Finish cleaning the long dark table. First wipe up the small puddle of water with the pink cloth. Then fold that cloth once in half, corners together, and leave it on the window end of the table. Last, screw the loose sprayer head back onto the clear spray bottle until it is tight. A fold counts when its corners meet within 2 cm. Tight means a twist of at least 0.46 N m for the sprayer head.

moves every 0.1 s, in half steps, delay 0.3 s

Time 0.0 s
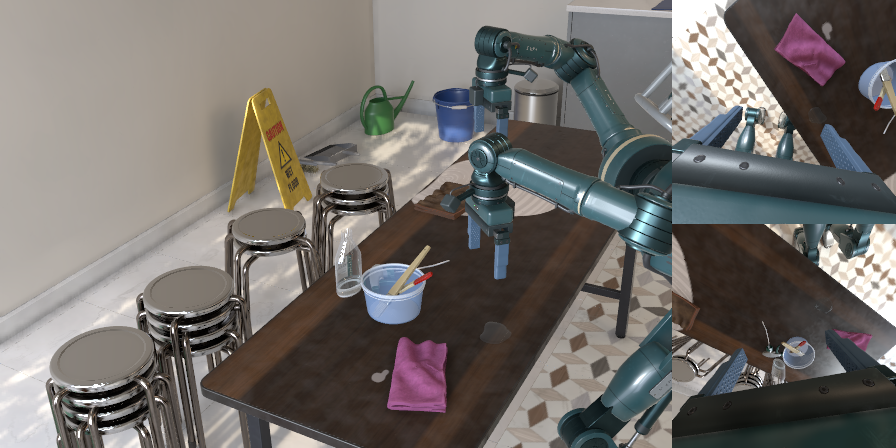C527 R578666668500600500522500402110e634636712 L561690578499600500477500597110e615648527

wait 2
R500500502498500500500
R502502506496502500500
R504502510494506502500e512508510
R504504512492506502500e516508512
R506504512488508502500e518514516
R506506516486510502500e520520522
R506508518484510502500e522524524
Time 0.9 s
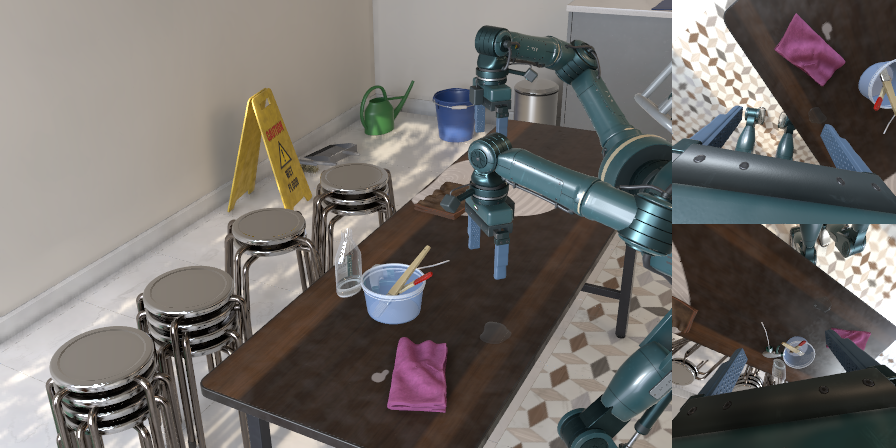C527 R578666670499600497520497402110e635637713 L561690578499600500477500597110e615648527

R508510516480510502500e524528526
R508514512478510502500e524536528
R506516510476510502500e522540528
R506516508472510500500e520546528
R506518502470510500500e518550528
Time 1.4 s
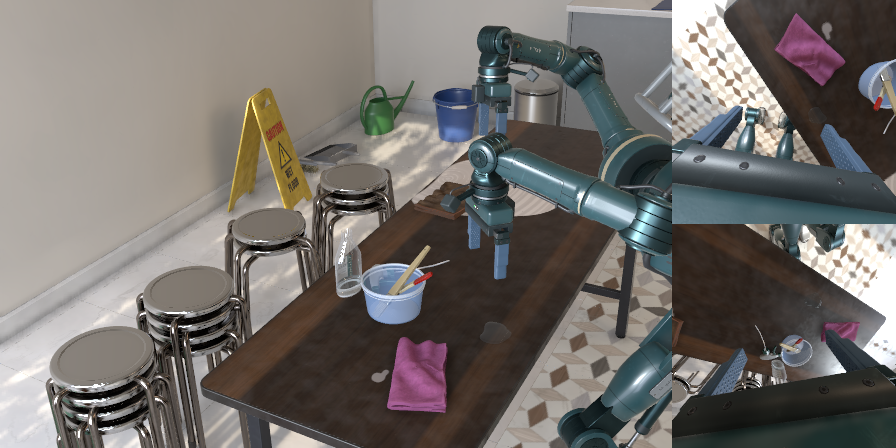C527 R580669673497598482511482402110e641643718 L561690578499600500477500597110e615648527

R504520494468508500500e514554526
R502520486468504500500e506560524
R502518478466502498500e498562520
R500516468464500498500e494566518
R500512458464498496500e482562512
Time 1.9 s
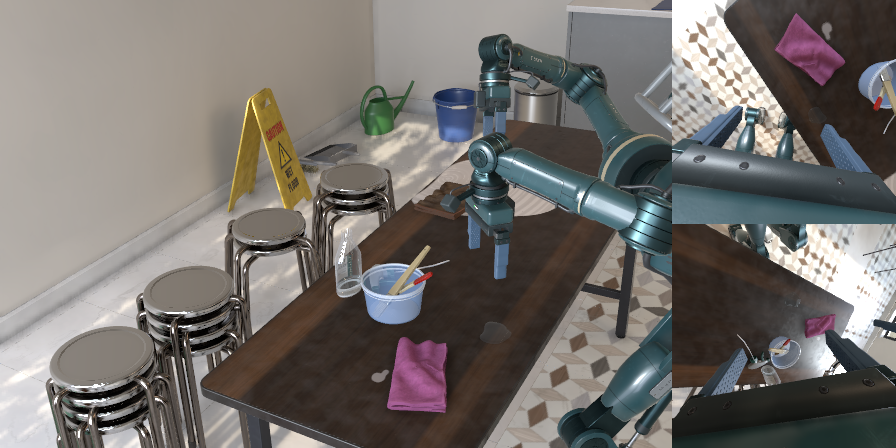C527 R581673674493590457504457410110e646655726 L561690578499600500477500597110e615648526

R498510448466494496500e474562508
R498506440468490494500e464556502
R498504436470488494500e458554498
R498506434476488492500e450550492
R494510434484490488500e442544486 Le500500500
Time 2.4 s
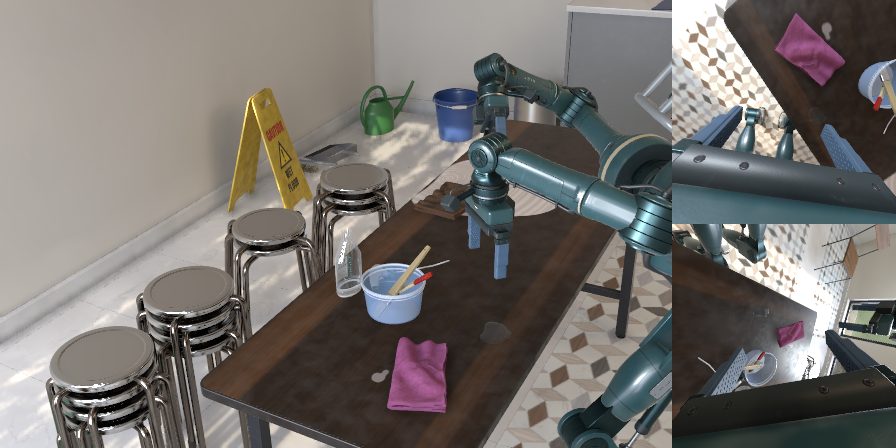C527 R581676663497572431504431428110e643672730 L561690578499600500477500597110e615648527

R486518436492490486500e436534480
R482528434500490484500e428522472 Le500498498
R476540436510492484500e424512468
R474544446520496486500e430498464 Le502502500
R472548450528498488500e432490462
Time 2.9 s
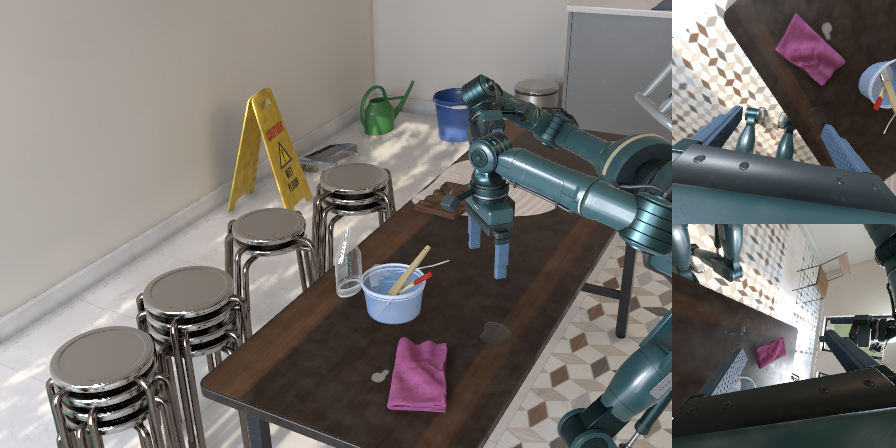C527 R580679647511560421503420440110e629684727 L561690578499600500477500597110e615648526

R472548454532500492500e438480460 Le502496500
R472546460536502494500e444470456
R474542468538504498500e450468458
R474538474538504500500e456460458
R476532480538506504500e462456458
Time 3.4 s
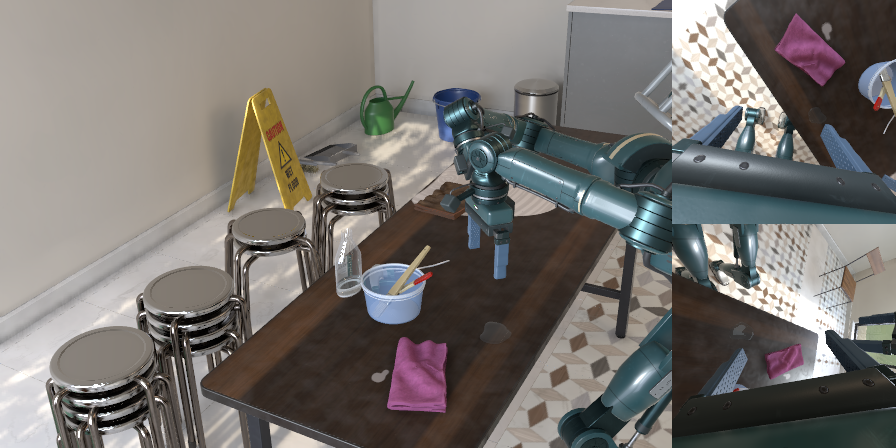C527 R573691633520574436497435424110e611683717 L561690578499600500477500597110e615648526

R474526488538508506500e470456462
R474522494536508508500e476456464
R474516500534508510500e480454464
R476512504532508512500e486454468
R476506508530510512500e490458470
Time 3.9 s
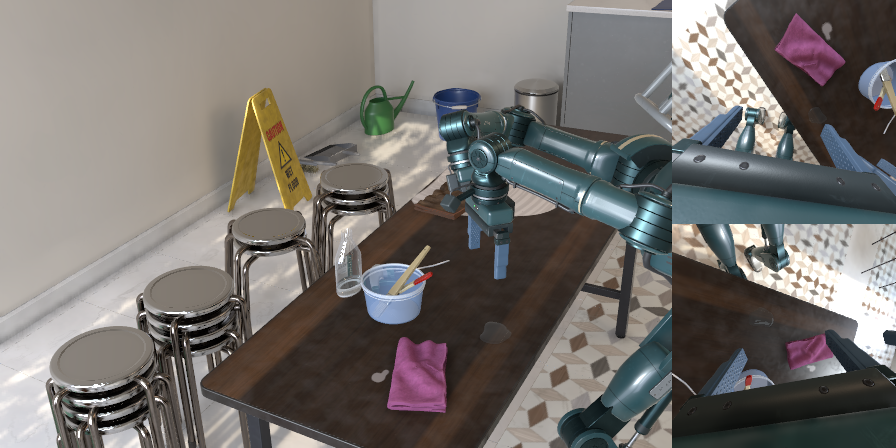C527 R566700628517592464493465407110e600673706 L561690578499600500477500597110e615648527

R478502510526510510500e494462474
R480500510522508510500e496468478
R482498510520506510500e498472482
R486498510516506508500e500476486
R488498508512506506500e500484490
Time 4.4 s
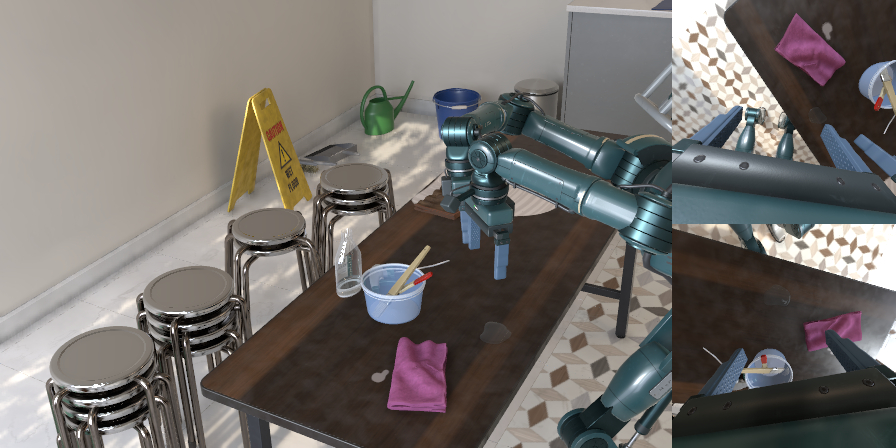C527 R560702629506599489487490401110e596662698 L561690578499600500477500597110e615648527

R492498506e500490494
hold
hold
R498502496500500502460 L502500496
R490516480 L514498480
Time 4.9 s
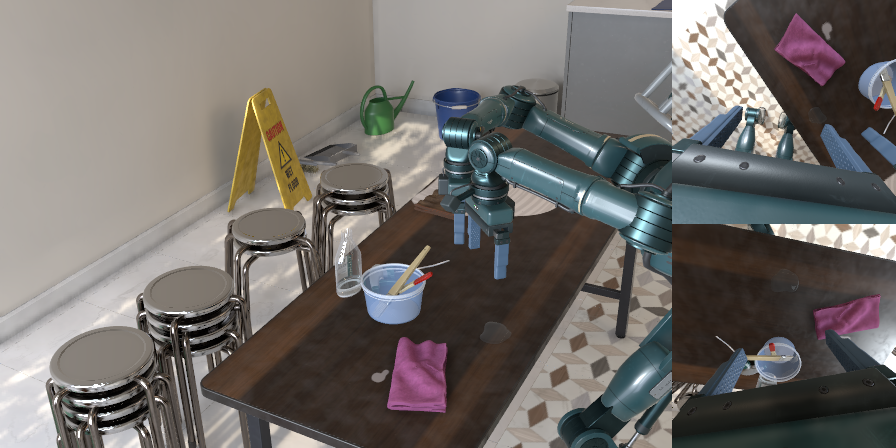C527 R557702631500600500483500401110e596656695 L561690578499600500477500597110e615648527

R478534460 L528496460
R466552442 L540492442
R460562430 L546492434
R458568424 L548492432
R456568422 L548492430
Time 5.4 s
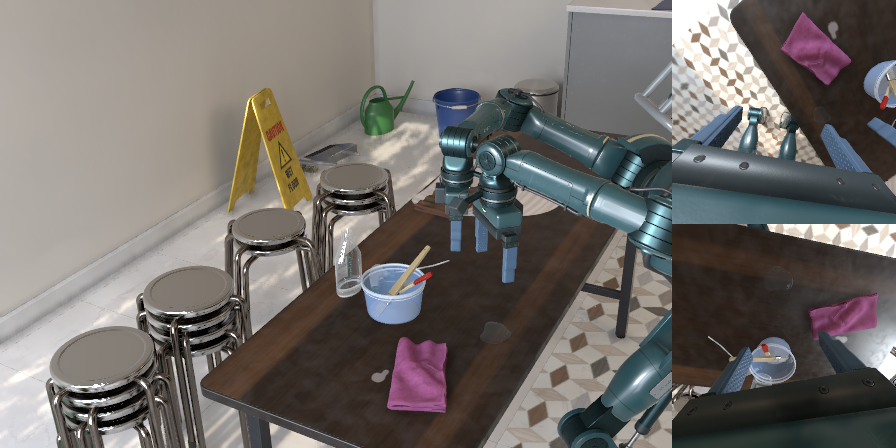C527 R553707626500600500483500401088e593657691 L565689572499600500477500597110e617647521

R454568422 L548492430
R454568422 L548492430
R456568422 L548492432
R456570424 L548492432
R460570432500500502500 L542494440e550504452
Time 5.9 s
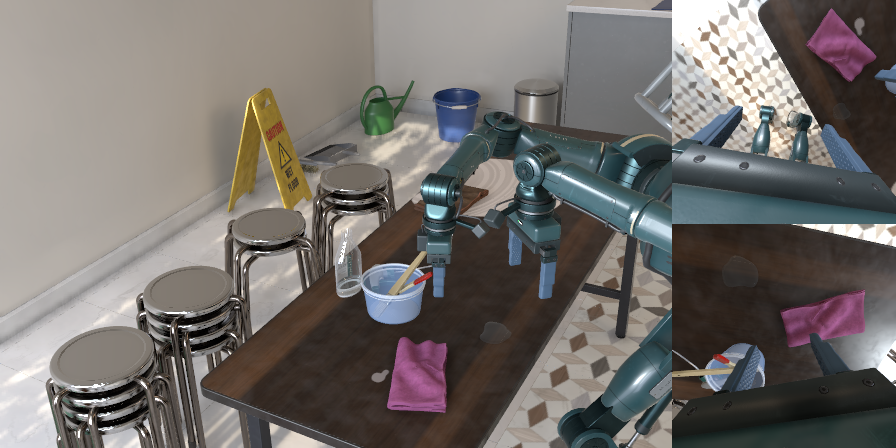C527 R542724606500600500483500401070e583664672 L577687554498600500477500597110e627647502

R468570442 L534494452
R476564458 L520496472
R482556472
R488534486
hold
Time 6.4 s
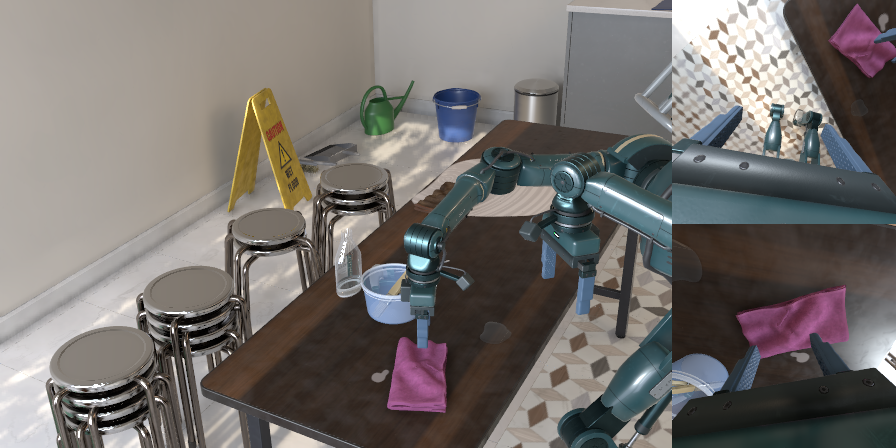C527 R533742589500600500483500401070e579676648 L588686539499600500477500597110e640649488

hold
hold
hold
R500500500
R500510500
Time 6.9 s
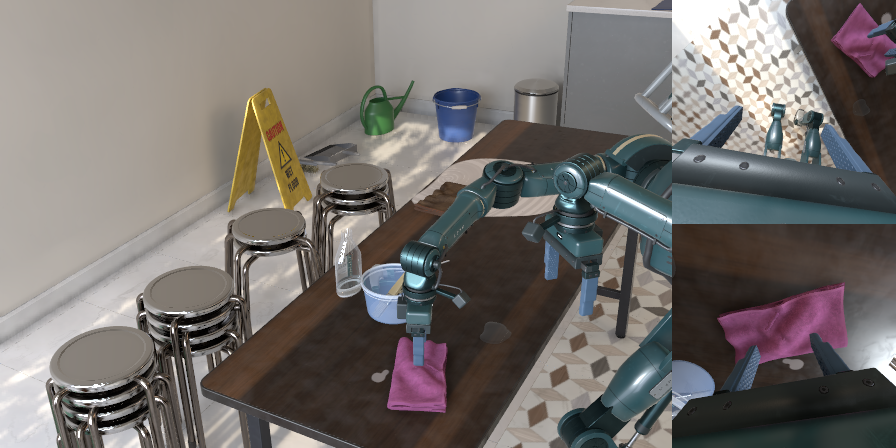C527 R531748586500600500483500401070e580681642 L588686538499600499477500597110e641649487

R500528500
R500544500
R500548500
R502550500500498500500
R500548500
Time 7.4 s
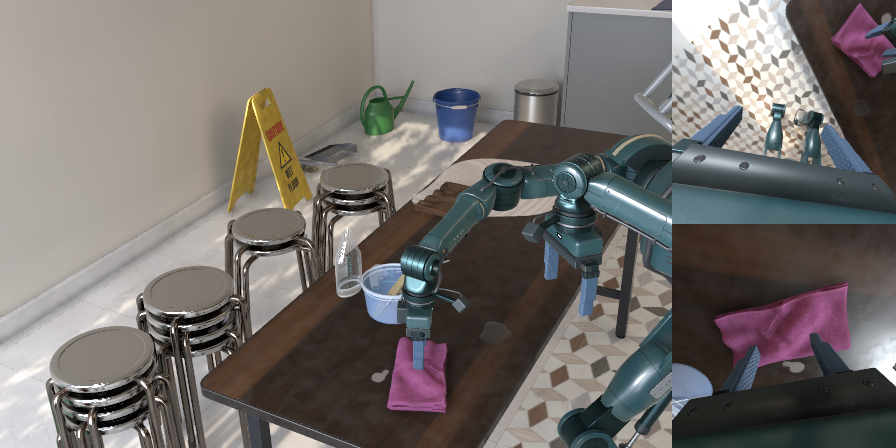C527 R531751586500600500483500401070e580682642 L588686539499600499477500597110e641649487

R500538500
R500524500
R500516500
hold
R502512500502500498500
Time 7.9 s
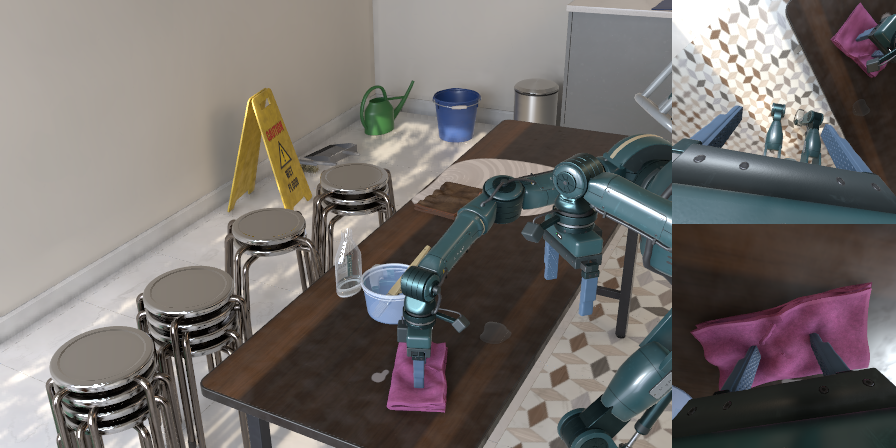C527 R531762586500600500484500401070e580689640 L588686539499600499477500597110e641649487

hold
hold
hold
R510512506500502500500
R524512514500504500500
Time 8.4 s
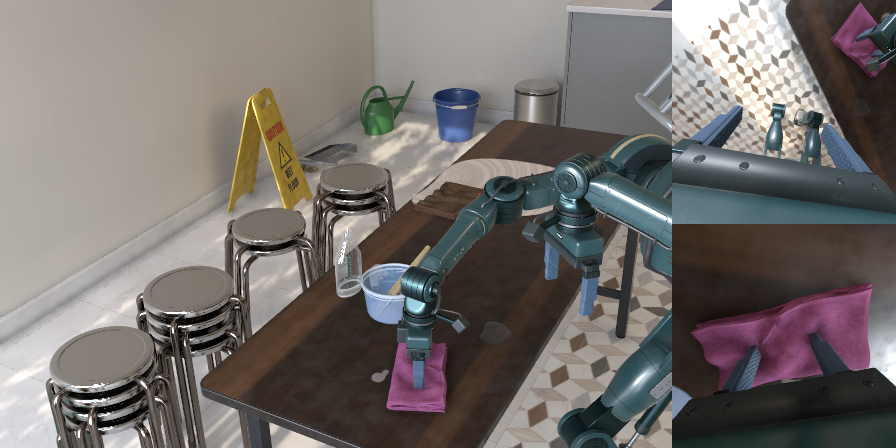C527 R531762586500600500484500401070e580689639 L588686539499600499477500597110e641649487

R540512524500506498500
R548512530502508498500
R554512534502508498500
R556512534502508498500
R556512534500510498500
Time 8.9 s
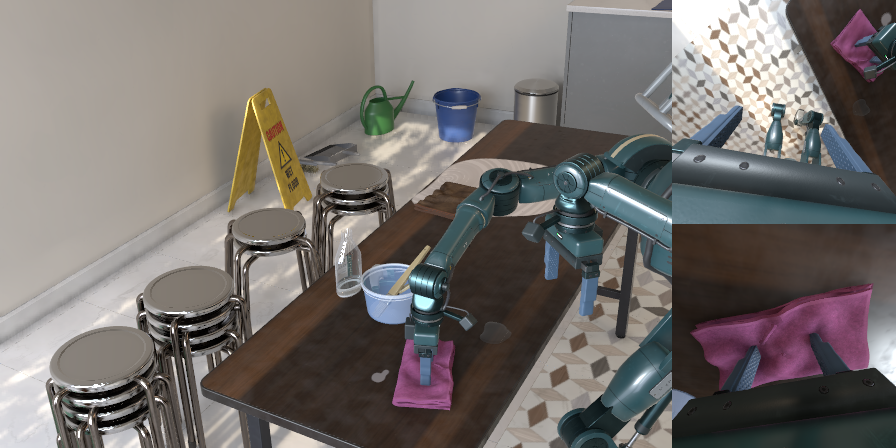C527 R536762589499600499481499402070e579687646 L588686539499600499477500597110e641649487

R556512534500510496500
R556512534502508496500
R556512534502508498500
R556512534502510498500
R556512534502510498500
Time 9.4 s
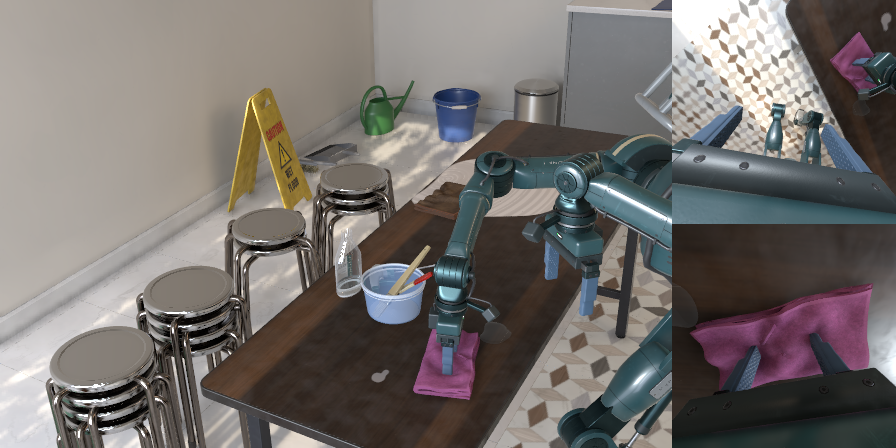C527 R549762596499600499473499404070e579683660 L588686539499600499477500597110e641649487

R556512534502510498500
R556512534500508496500
R556512534500508496500
R556512536502510498500
R554510536502508498500
